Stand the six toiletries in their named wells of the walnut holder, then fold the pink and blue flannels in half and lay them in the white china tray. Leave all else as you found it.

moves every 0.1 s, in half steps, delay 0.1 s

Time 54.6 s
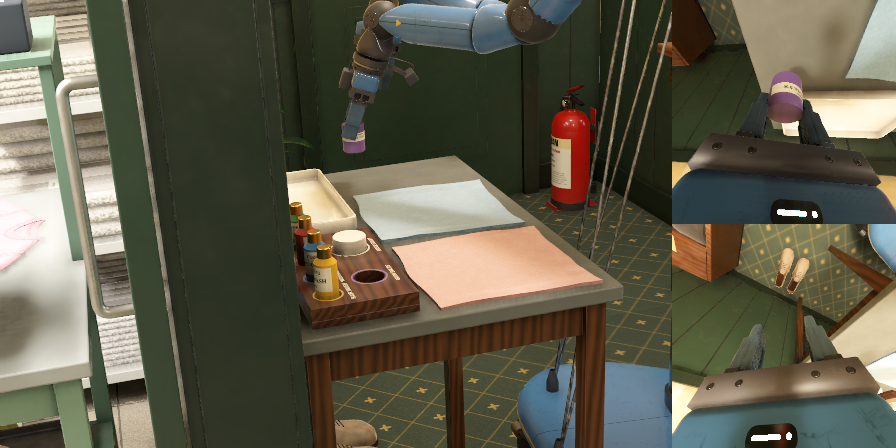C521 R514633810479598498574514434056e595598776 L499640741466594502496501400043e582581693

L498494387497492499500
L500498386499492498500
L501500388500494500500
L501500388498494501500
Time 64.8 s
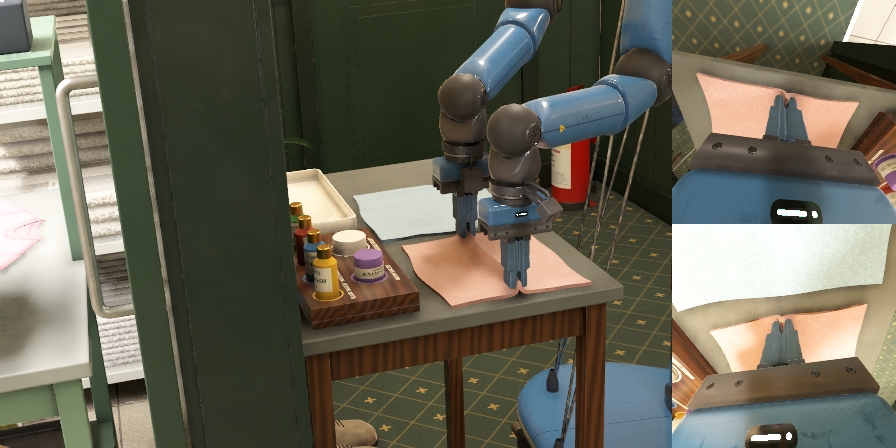C521 R544661649499600500598502520004e585579713 L555661596499600500402499479005e616601647

R499406503498500505500 L501406502499500507500
R497400503499500507500 L499402503499500507500
R495404509501500506500 L494404507501500506500
R480416529501500506500 L480416529501500506500
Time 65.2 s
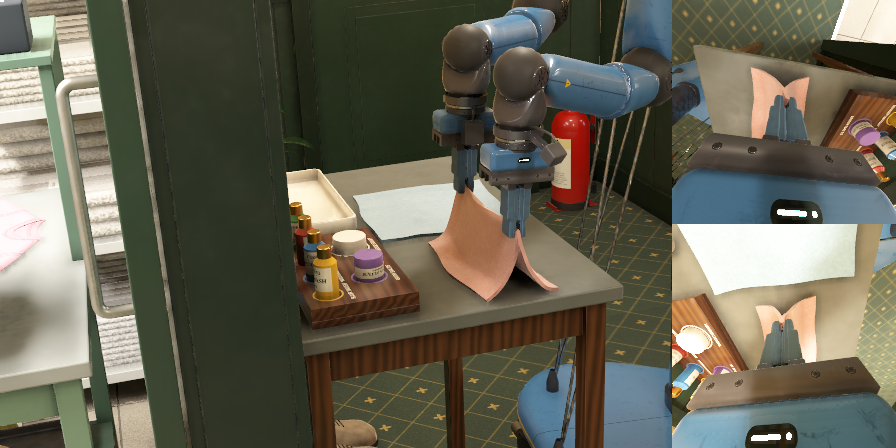C521 R543640649494600498598506520004e589584718 L554640597494600498402493480005e617601648

R464436557499500507500 L463436556499500507500
R453462582499498507500 L452464580498500505500
R446484596 L448484595500500504500
R443494599500500504500 L445492599500500504500
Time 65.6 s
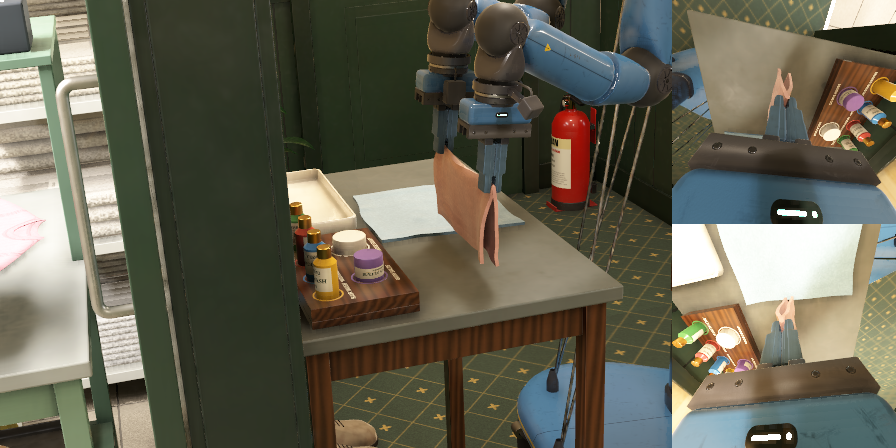C521 R535629663489599497597511521004e589588725 L546629610490599497403489480005e616601649

R443494598 L444494597500500504500
R444494597501500506500 L444496597501500506500
R446496596501500506500 L444496597
R446496596501500506500 L444494597501500506500
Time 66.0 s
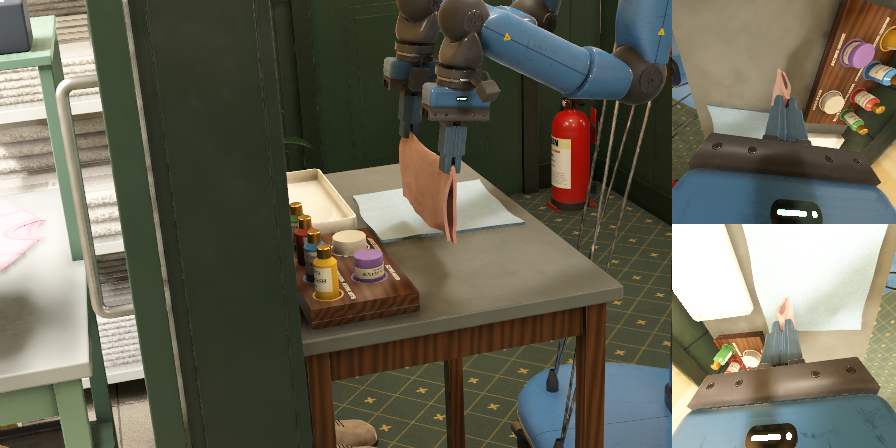C521 R521628687486599496597515521004e588593739 L533628634487599496403486480005e612601653

R444494597 L444494597501498506500
R444494597500500504500 L444494597501498506500
R444494597501500506500 L443494598
R444496597501500506500 L443494598500500504500
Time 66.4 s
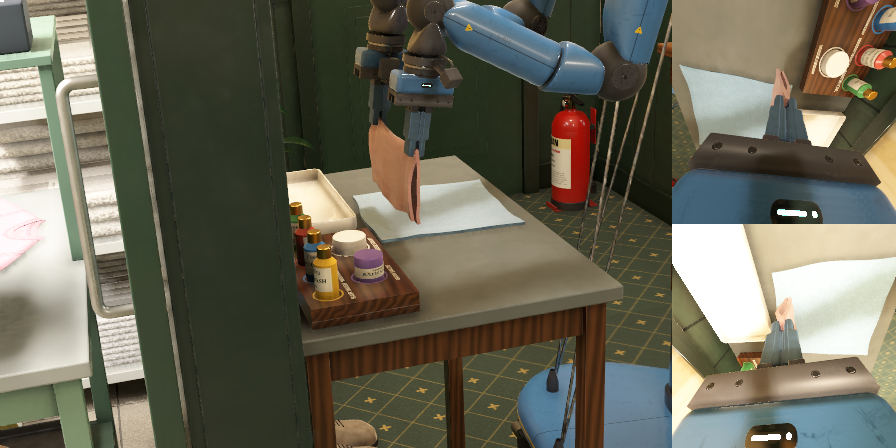C521 R511627706483599496596517521004e586594745 L522626653483598496404483479005e607600656

R447494593500500504500 L445494594501500506500
R457494576500500504500 L457496576
R469496553500500504500 L467496554500500504500
R483498527 L482498528
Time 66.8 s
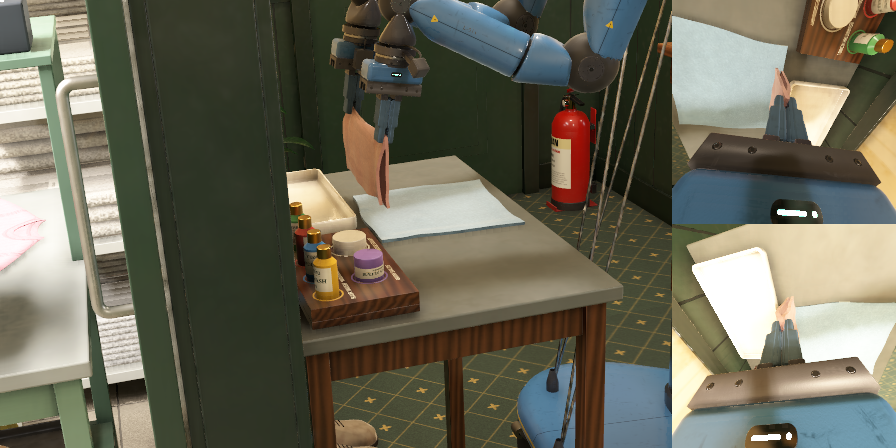C521 R500626725481598495596520521004e583594751 L512626672481598495404480479005e598597661

R495498509 L495498509
hold
R502498499501500502500
L500500500
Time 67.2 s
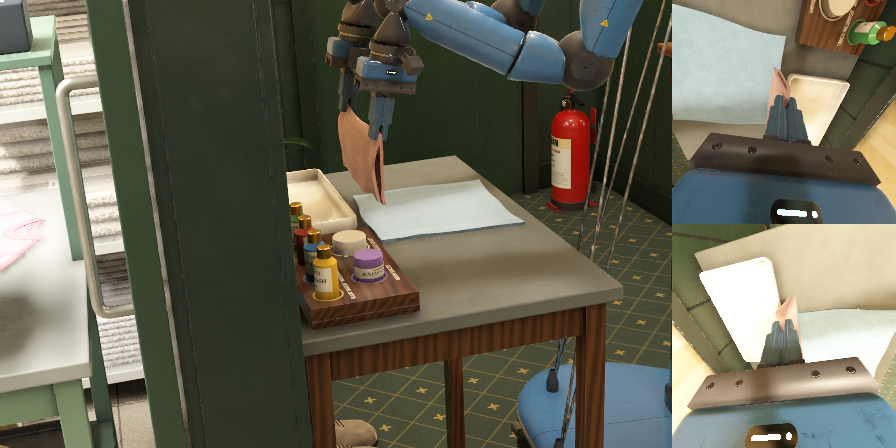C521 R499625727480598496596521521004e582594753 L510625674480598495404479479005e596596663

hold
R500500500
hold
hold
